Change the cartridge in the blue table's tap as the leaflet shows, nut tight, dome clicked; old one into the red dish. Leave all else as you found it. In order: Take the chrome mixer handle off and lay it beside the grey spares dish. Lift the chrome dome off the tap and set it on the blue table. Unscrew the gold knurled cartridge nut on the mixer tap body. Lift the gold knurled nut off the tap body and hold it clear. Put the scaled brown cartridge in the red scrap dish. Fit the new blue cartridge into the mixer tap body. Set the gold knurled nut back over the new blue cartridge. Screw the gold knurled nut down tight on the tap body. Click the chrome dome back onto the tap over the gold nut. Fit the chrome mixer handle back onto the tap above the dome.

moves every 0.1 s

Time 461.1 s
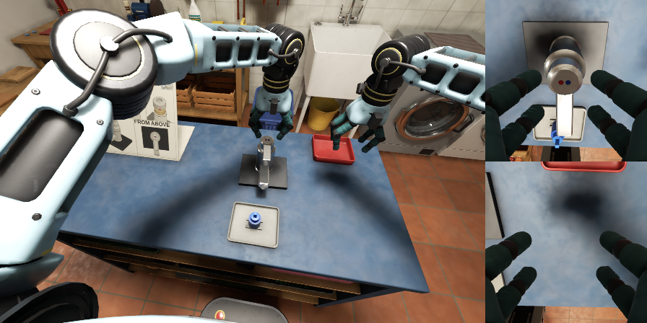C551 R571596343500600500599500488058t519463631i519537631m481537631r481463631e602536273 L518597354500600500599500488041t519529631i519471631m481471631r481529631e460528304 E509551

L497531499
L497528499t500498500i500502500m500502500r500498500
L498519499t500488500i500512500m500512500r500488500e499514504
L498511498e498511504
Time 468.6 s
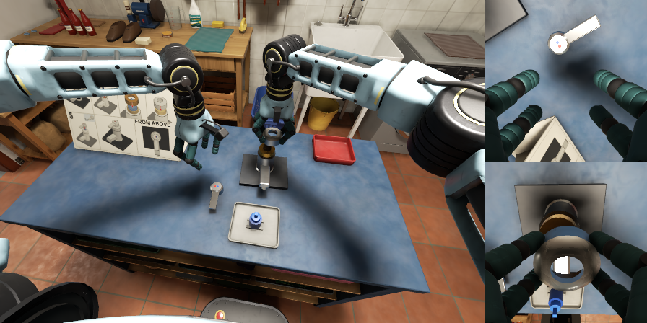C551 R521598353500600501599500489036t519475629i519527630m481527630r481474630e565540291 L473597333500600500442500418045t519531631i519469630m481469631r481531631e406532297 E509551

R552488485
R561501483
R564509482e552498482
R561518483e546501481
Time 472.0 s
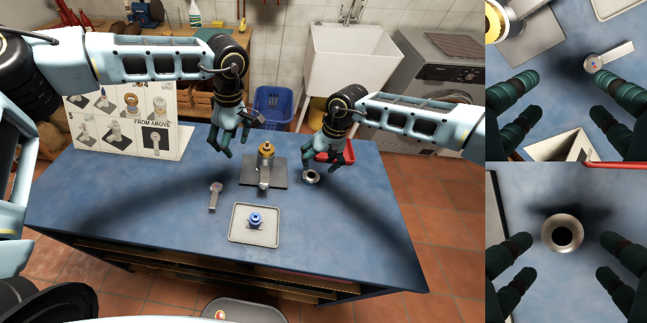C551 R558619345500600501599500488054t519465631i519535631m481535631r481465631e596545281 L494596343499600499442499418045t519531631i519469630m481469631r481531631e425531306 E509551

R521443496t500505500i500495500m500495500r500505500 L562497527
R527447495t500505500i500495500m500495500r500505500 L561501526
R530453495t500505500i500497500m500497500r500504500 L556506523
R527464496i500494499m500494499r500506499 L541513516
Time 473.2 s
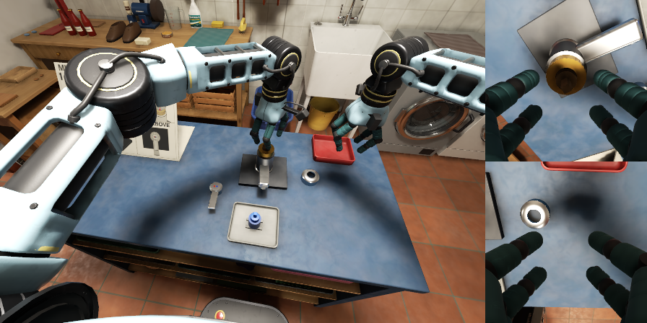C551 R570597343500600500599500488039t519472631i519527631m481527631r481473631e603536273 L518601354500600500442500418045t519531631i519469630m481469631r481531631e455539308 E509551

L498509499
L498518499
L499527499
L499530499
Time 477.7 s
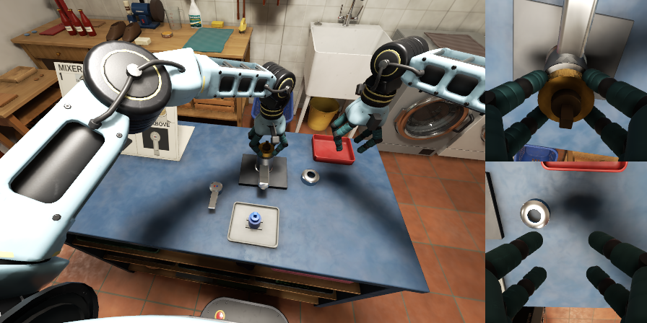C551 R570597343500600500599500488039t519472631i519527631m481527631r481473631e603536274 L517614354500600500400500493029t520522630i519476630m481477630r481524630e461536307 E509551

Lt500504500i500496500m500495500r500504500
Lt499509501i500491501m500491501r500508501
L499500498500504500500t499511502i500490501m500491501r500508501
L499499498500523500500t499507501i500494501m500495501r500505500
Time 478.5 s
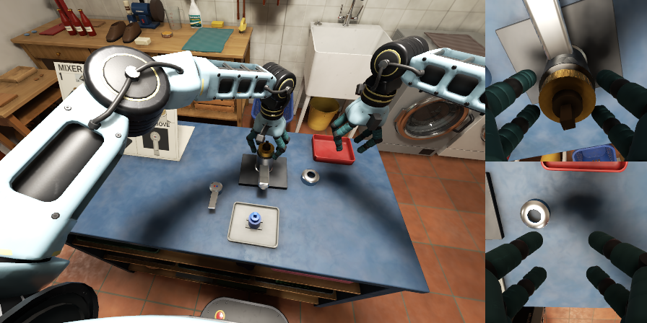C551 R570597343500600500599500488039t519472631i519527631m481527631r481473631e603536273 L517614354500600500413500550050t519533631i519467631m481467631r481533631e460538307 E509551

L499499499500571500500
L499499499500571500500
L499500499500571500500
L499500498500571500500
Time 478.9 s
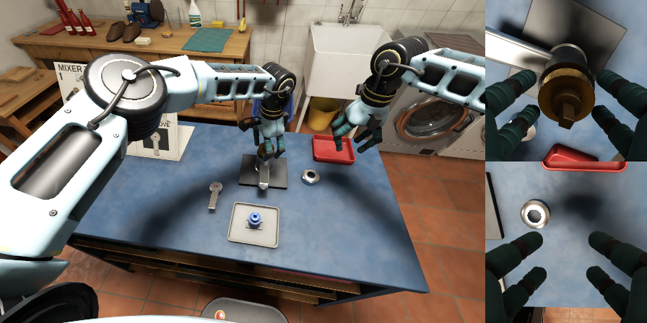C551 R570597343500600500599500488039t519472631i519527631m481527631r481473631e603536273 L517614354500600500478500598050t519533631i519467631m481467631r481533631e459541308 E509551

L498500498500572500500
L498500499500572500500
L499499499500571499500
L499499499500571499500
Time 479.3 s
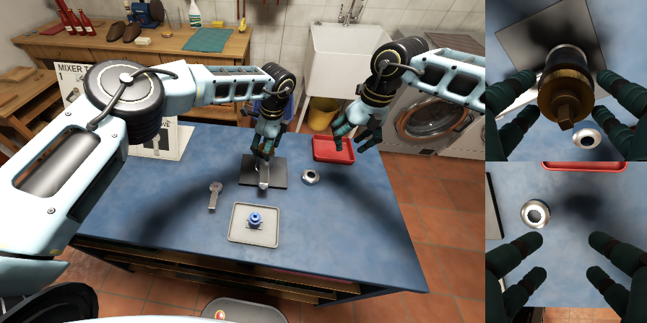C551 R570597343500600500599500488039t519472631i519527631m481527631r481473631e603536273 L517614354500600500558500581050t519533631i519467631m481467631r481533631e457543308 E509551

L499499498500571500500
L499499498500571500500
L498499499500571500500
L498500499500571499500
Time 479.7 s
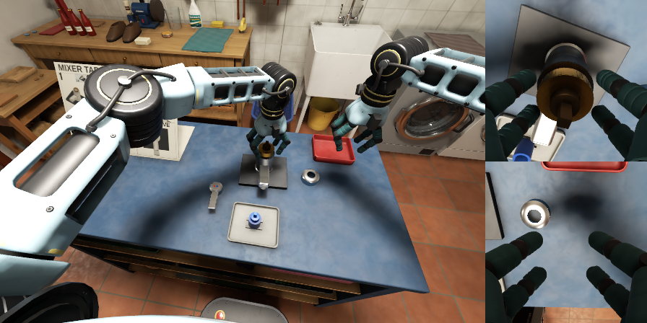C551 R570597343500600500599500488039t519472631i519527631m481527631r481473631e603536273 L517614354499600500599501512050t519533631i519467631m481467631r481533631e457545309 E509551

L498500499500571499500e501503501
L499500499500571499500
L499499499500571500500
L499499499500572500500
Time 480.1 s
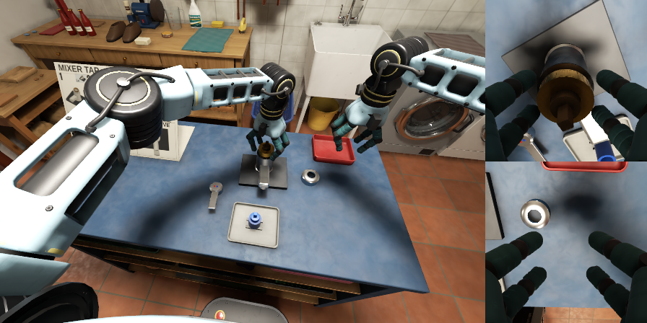C551 R570597343500600500599500488039t519472631i519527631m481527631r481473631e603536273 L517615354500600500582500443050t519533631i519467631m481467631r481533631e456545309 E509551

L499499499500572500500
L499499499500571499500
L498500498500567500500t500494500i500506500m500506500r500494500
L499500498500548500500t500488500i500512500m500512500r500488500
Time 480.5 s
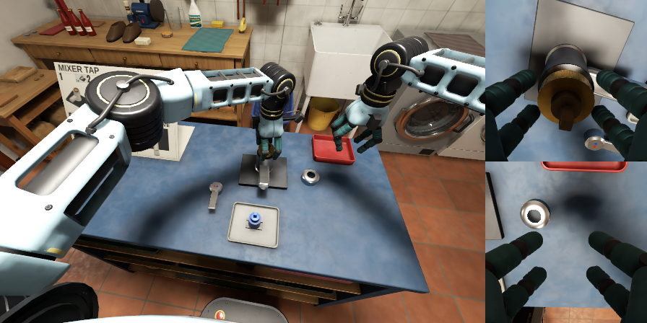C551 R570597343500600500599500488039t519472631i519527631m481527631r481473631e603536273 L517614354500600500513500401050t519533631i519467631m481467631r481533631e456547309 E509551

L499500499500527500500t500488500i500512500m500512500r500488500
L499499499t500495500i500505500m500504500r500496500
Lt500493498i500512497m500514496r500487496
Lt499482492i500529487m500530486r500469486
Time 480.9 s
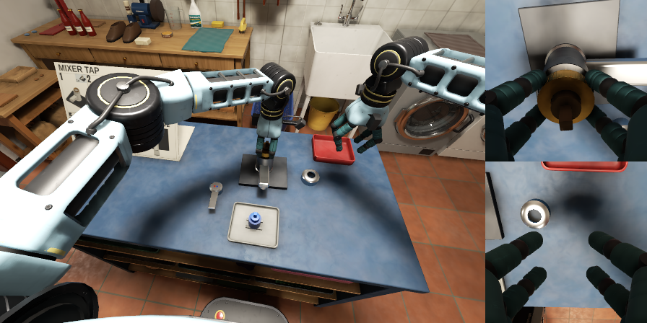C551 R570597343500600500599500488039t519472631i519527631m481527631r481473631e603536273 L517615354500600500479500402031t519523631i519476631m481476631r481524631e456547309 E509551

Lt499479491i500533484m500534483r500466483
Li500531485m500532484r500468484
Li500530486
Lr500468485
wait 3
L498497498
L497497498
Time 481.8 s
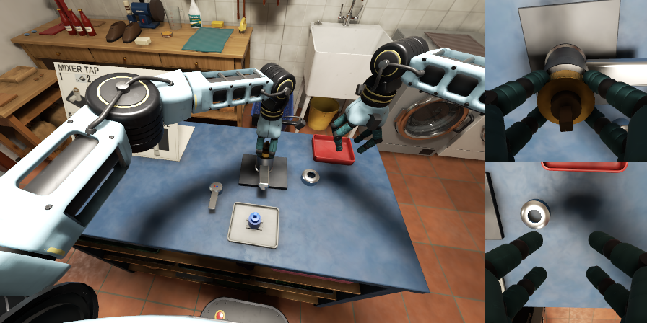C551 R570597343500600500599500488039t519472631i519527631m481527631r481473631e603536273 L517615354500600500480500402028t519522630i519478630m481478631r481522630e456547309 E509551

hold
Lt499478491i500534482m500536481r500464481
Lt499475488i500538478m500539477r500461477
Lt499473486i500541474m500543473r500457473
hold
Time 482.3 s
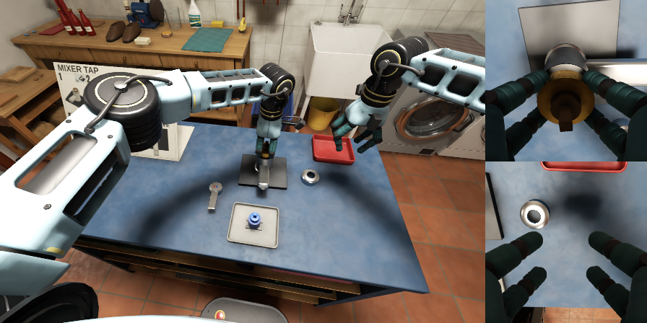C551 R570597343500600500599500488039t519472631i519527631m481527631r481473631e602536273 L517615354500600500480500402027t519521630i519478630m481478631r481522630e455547309 E509551

L498497498500487500500t499473487r500458474
L498497498500465500500
L498497498500445500500
L498497498500433500500
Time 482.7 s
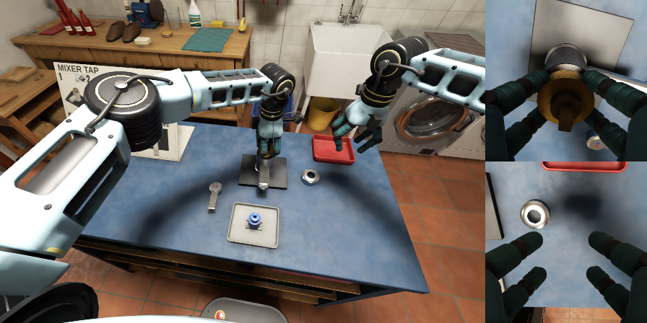C551 R570597343500600500599500488039t519472631i519527631m481527631r481473631e602536273 L517615353500600500520500402027t519521629i519478630m481478631r481522630e455547309 E509551

L497497498500429500500e504495499
L497497498500428500500
L497497498501428500500
L497497498501428500500
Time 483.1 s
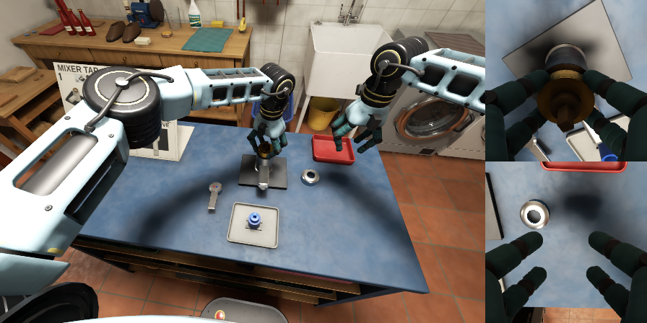C551 R570597343500600500599500488039t519472631i519527631m481527631r481473631e602536273 L517615354500600500586500449027t519521629i519478630m481478631r481522630e455545309 E509551

R498499498 L497497498501428500500
L497497498500428499500
L498497498500428500500
L498497498500428500500
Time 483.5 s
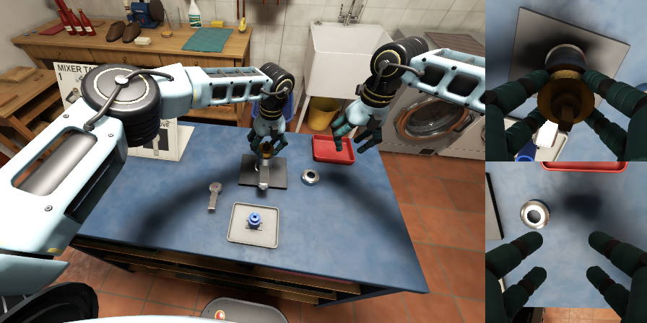C551 R570597343500600500599500488039t519472631i519527631m481527631r481473631e602536273 L517615354500600499596500529027t519521629i519478630m481478631r481522630e456544309 E509551

L498497498500428500500e506494498
L498497497501428500500
L498497498501428500500
L498497498500429500500
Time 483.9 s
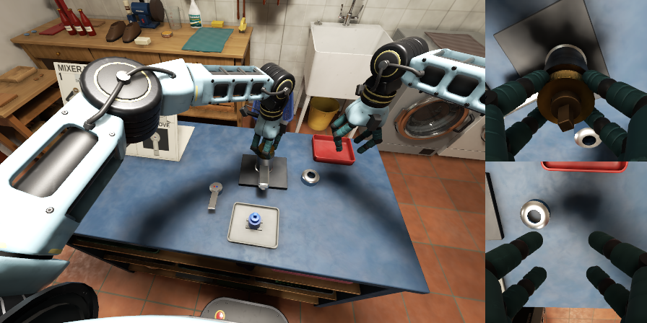C551 R570597343500600500599500488039t519472631i519527631m481527631r481473631e603536273 L517615354500600500542500591027t519521629i519478630m481478631r481522630e457542308 E509551

L498497498500429500500
L498497498500429500500
L498497498500429501500
L498497498500429501500
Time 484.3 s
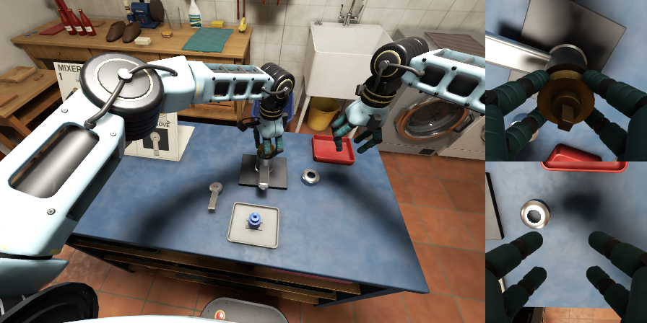C551 R570597343500600500599500488039t519472631i519527631m481527631r481473631e603536273 L517615354500600500462500592027t519521629i519478630m481478631r481522630e457540308 E509551

L498497498500428500500
L498497498500428500500
L498497498500428500500e507493496
L498497498500429500500
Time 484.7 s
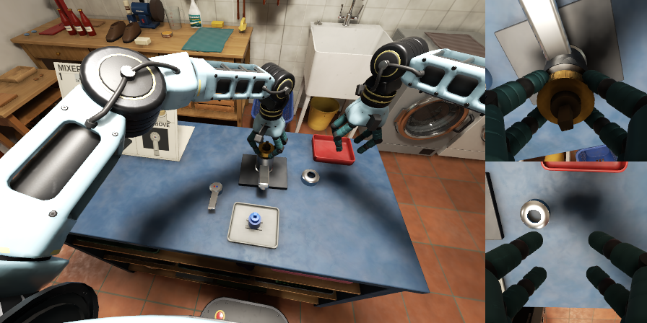C551 R570597343500600500599500488039t519472631i519527631m481527631r481473631e603536273 L517614354500600500406500533027t519521629i519478630m481478631r481522630e459538307 E509551

L498497498500441500500t500486495i500523490m500525490r500476490
L498497498500463500500t500499500i500501500m500499500r500501500
Lt500502500i500498500m500498500r500502500
Lt500504500i500496500m500496500r500504500
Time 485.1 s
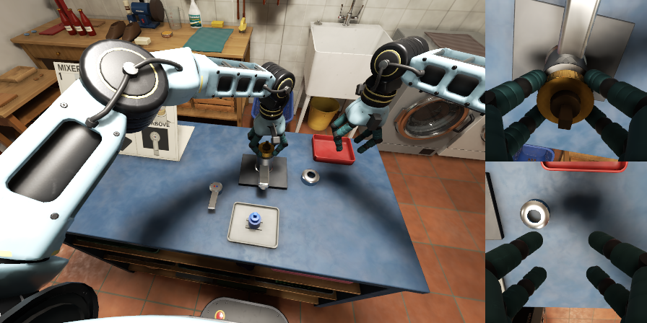C551 R570597343500600500599500488039t519472631i519527631m481527631r481473631e603536273 L517614354500600500400500491032t519523630i519475631m481474631r481524631e460536306 E509551

Lt499509500i500492500m500492500r500508500
Lt499510501i500492500m500492500r500509500
L499500499500512500500t499507501r500506500
L499500499500534500500m500498500
